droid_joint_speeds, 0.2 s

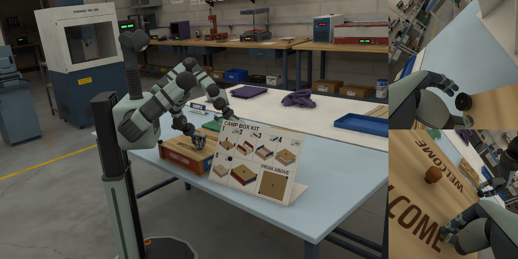R joints 126 -9 67 133 55 27 15, 318 75 905, 1 0 -100, 82 57 1, 0, tips 9 35 101, 19 39 104, 4 42 105, -9 35 51. L joints 129 33 37 114 32 13 -32, 525 164 920, -1 0 -100, -97 26 1, 46, tips 12 -10 104, 20 -69 105, 5 -68 105, -9 -34 55. Torso joints 707. Base. Camera 480 -1580 1613, -10 93 -34, 99 7 -10

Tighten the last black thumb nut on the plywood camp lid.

[0.00, -0.01, 0.00, -0.01, 0.00, -0.01, 0.00, 1.00, 0.000, 0.000, 0.000, 0.000, 0.000, 0.000, 0.000, 0.000, 0.000, 0.000, 0.000, 0.000, -0.05, -0.86, 0.25, -0.08, 1.31, 0.13, 2.62, 0.43, 0.000, 0.000, 0.000, 0.000, 0.000, 0.000, 0.000, 0.000, 0.000, 0.000, 0.000, 0.000, 0.000, 0.000, 0.000, 0.00]
